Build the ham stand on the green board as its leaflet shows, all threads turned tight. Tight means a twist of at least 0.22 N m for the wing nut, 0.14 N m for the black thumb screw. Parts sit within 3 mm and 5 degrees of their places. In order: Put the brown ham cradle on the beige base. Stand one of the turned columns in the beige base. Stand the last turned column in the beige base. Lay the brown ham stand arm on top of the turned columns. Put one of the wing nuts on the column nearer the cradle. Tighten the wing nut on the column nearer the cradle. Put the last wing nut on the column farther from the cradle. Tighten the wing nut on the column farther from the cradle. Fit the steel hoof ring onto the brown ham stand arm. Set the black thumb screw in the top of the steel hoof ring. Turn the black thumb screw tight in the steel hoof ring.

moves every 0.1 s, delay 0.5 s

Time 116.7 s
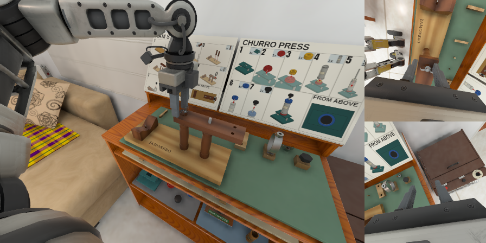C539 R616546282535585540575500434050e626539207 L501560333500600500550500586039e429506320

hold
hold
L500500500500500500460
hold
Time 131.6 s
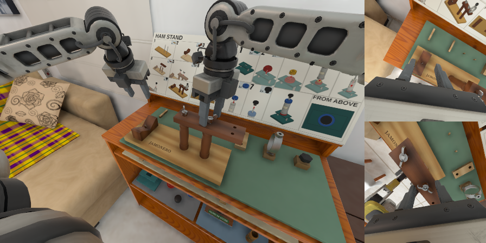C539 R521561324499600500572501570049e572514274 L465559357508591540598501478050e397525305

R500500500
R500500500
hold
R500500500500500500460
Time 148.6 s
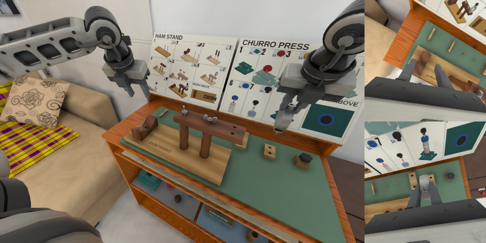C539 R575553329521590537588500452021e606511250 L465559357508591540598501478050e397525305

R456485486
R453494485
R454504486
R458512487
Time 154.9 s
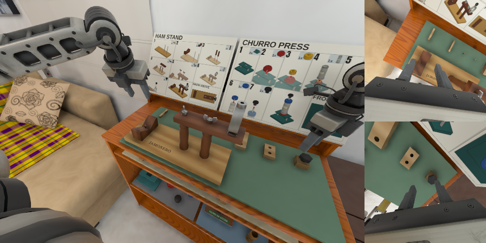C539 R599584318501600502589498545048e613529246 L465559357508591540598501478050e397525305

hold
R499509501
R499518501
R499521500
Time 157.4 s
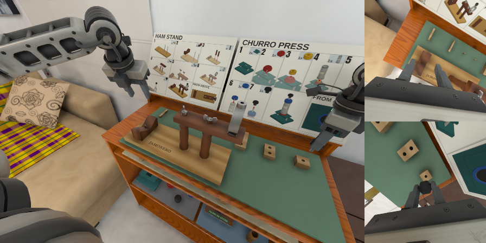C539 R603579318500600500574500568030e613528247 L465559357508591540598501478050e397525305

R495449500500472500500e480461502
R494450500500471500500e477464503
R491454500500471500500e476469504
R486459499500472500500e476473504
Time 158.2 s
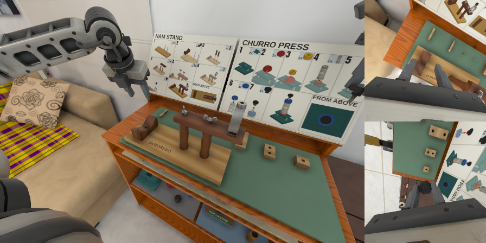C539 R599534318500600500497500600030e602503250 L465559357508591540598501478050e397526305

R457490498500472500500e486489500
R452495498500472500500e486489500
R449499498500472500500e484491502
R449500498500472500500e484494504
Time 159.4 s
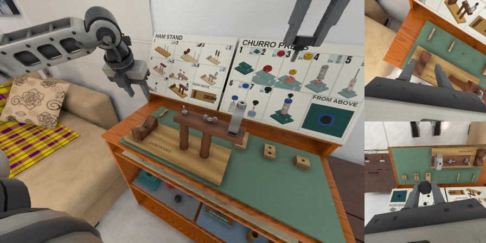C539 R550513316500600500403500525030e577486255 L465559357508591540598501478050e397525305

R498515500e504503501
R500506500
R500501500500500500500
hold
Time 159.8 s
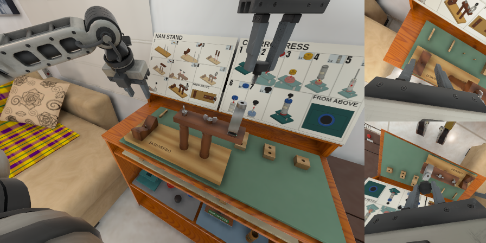C539 R537526316500600500401500484030e577490259 L465559357508591540598501478050e397525305

hold
R501501500
R501502501499500500500
R501504501
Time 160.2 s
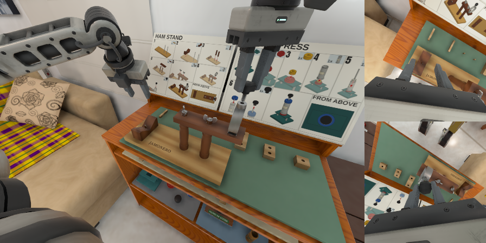C539 R535534316500600500403500475030e579493260 L465559357508591540598501478050e397526305

R500505500
R500506500
R501506500
R500506500
R500505500
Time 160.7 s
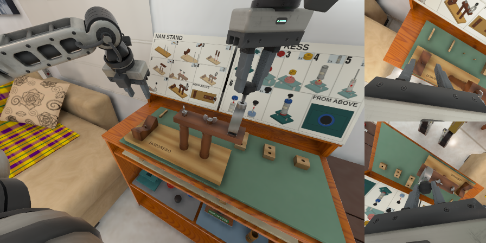C539 R535534316500600500403500475030e579493260 L465559357508591540598501478050e397526305

hold
hold
R500501500500510500500
R500501500500522500500
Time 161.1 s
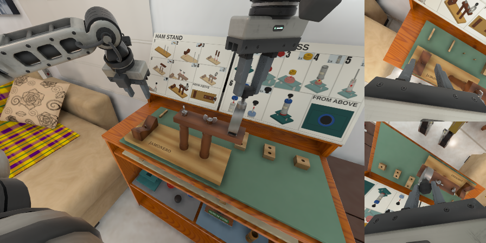C539 R535537316500600499403500475030e580494261 L465559357508591540598501478050e397526305

R500501500499537500500e495492496
R500501500499550500500
R500501500499556499500
R500501499500557499500e493488493
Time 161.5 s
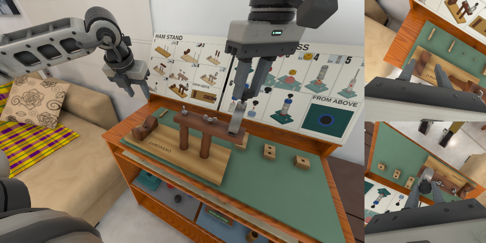C539 R535538316500600500403500475030e580495261 L465559357508591540598501478050e397526305

R501501499500557500500
R501501499500557500500
R500501500499557500500e489487493
R499501500499557499500
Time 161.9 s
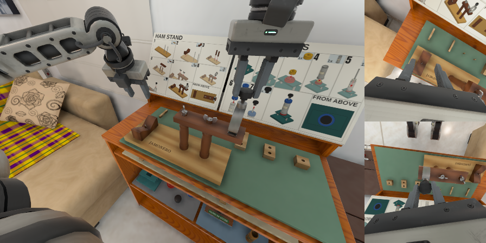C539 R535538316500600499404500526030e579491259 L465559357508591540598501478050e397526305

R499501499499557499500
R500501499499557500500e488489493
R500501499499557500500
R499501499499557500500
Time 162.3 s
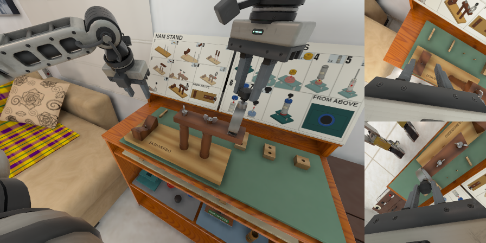C539 R535538316499600500457499590030e576487256 L465559357508591540598501478050e397525305

R499501499499557500500
R499501500499557500500
R499501500499557500500e494498499
R499501500499557500500e500501501
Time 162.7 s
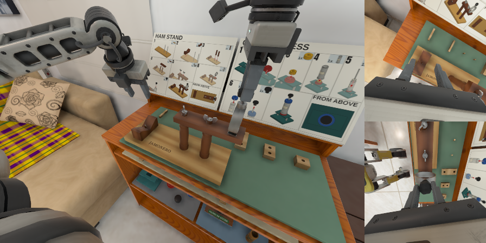C539 R535538316499600500540500592030e571481253 L465559357508591540598501478050e397525305

R499501500500557500500e500500500
R499501500500557500500e499500500
R499501500500557500500e501501501
R500501500500557501500e502502502
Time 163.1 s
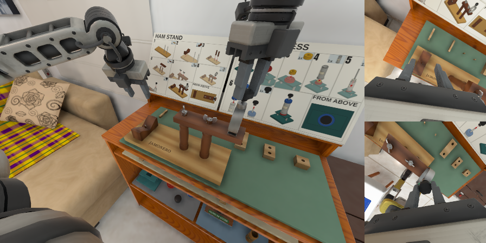C539 R535538316500600500595500530030e565477250 L465559357508591540598501478050e397526305

R500501501500557501500e501501501
R500501501500557500500e500501501
R500501501500557500500e499500501
R500501501500553500500e501501501
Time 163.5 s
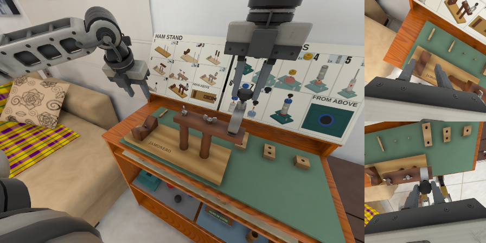C539 R535538316501600500585500448030e564477250 L465559357508591540598501478050e397526305

R500501501500534500500
hold
hold
hold
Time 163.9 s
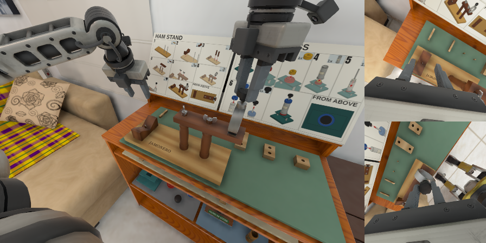C539 R535538316501600500517500401030e564478251 L465559357508591540598501478050e397526305

R500501501500497500512
R500501500500491500500
R500500500500471501500
R500499500500452501500
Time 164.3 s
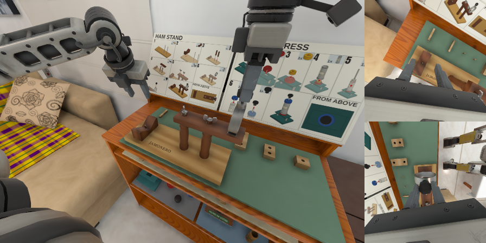C539 R535538316501600499466500406030e564478251 L465559357508591540598501478050e397526305

R501500500500443501500
R501500500500442500500
R500500500500442500500
R500500500500442500500
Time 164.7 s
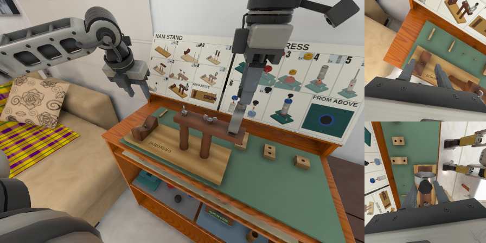C539 R535539316501600499477499403042e565478251 L465559357508591540598501478050e397526305

R501500500499442501500
R500500500499441501500
R500500500500441500500e507510506
R500500500500442500500
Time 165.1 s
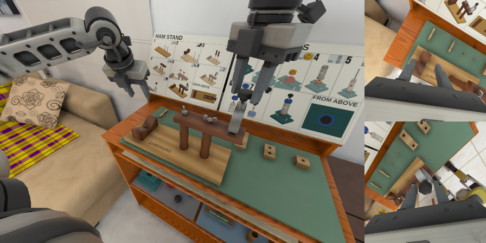C539 R535538316501600499557499418042e571482254 L465559357508591540598501478050e397526305

R500500500500442501500
R500500500499442501500
R500500500500442500500e504509505
R500500500500442500500
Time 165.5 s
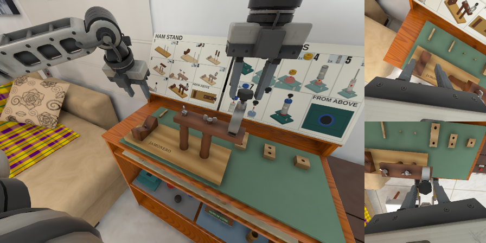C539 R535538316500600499600500492042e576488257 L465559357508591540598501478050e397526305

R500500499499441500500
R500501500499441501500
R500501501500442501500
R500500500500442500500e502508504
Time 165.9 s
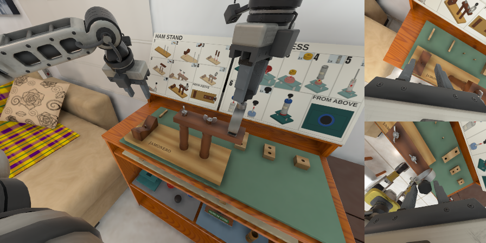C539 R535538316501600499571500571042e579493260 L465559357508591540598501478050e397526305

R500500500500442500500
R500500500499442500500
R500500500499441500500e500500500
R500500500500441500500
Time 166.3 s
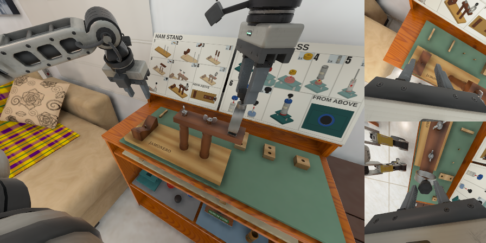C539 R535539316501600499491501600042e581498263 L465559357508591540598501478050e397526305

R500499500500442501500
R500501500499446501500e501507503
R500501500499466500500
R499500500500487500500
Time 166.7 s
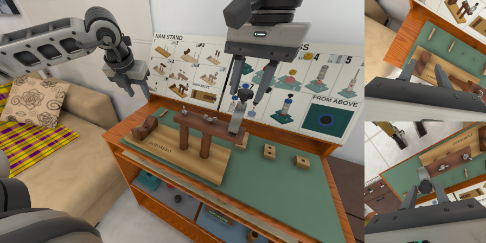C539 R535538316501600500418501557042e582502265 L465559357508591540598501478050e397526305

hold
hold
R501500500500501500484
hold
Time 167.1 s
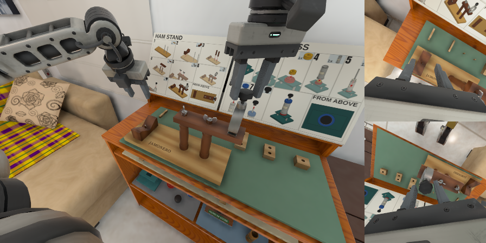C539 R535539316500600500402500480042e582503265 L465559357508591540598501478050e397525305

hold
R500500500
R500500500500504499500
R500500500500524499500e498492496
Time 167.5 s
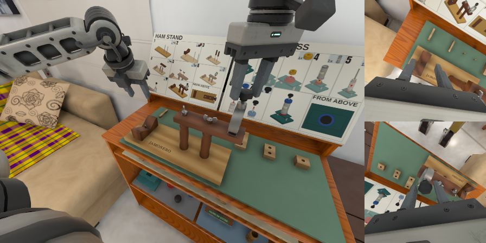C539 R535538316500600500403500475041e582504265 L465559357508591540598501478050e397525305

R500500500500547500500e497483492
R500500500500557500500
R500500500500559499500
R500500500500559499500
R500500499500559500500e497487493
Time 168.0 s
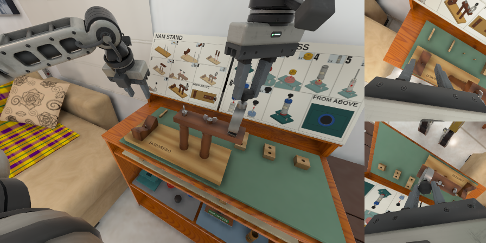C539 R535538316501600500402501482030e582502265 L465559357508591540598501478050e397526305

R500500499500559500500
R500500500500559500500
R500500500500559499500
R500500500500559499500e492487493
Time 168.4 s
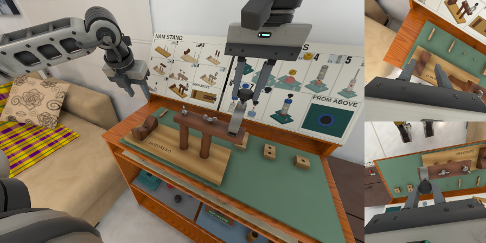C539 R535539316501600499415501552030e581498263 L465559357508591540598501478050e397525305

R500500500500559500500
R500500500500559500500
R500500500500559499500
R500500500500559499500
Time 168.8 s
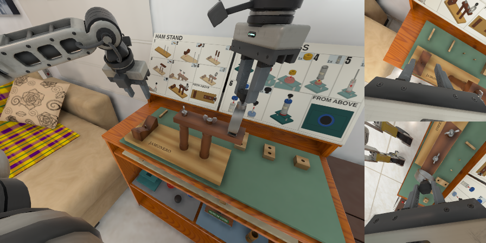C539 R535539316500600499486501599030e580493260 L465559357508591540598501478050e397526305

R500500500500559500500
R500500500500559500500
R500500500500559499500
R500500500500559499500e485487492
